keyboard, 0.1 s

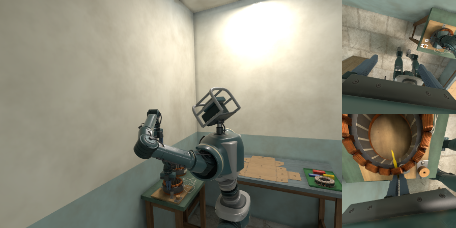R -51 707 1325, 0 100 0, 94 0 -33, 5. L -105 324 1050, 0 100 0, 49 0 87, 110. Base. Camera 791, -1 11 99, 100 5 0

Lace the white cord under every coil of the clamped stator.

R> a2 r1 s6 x5
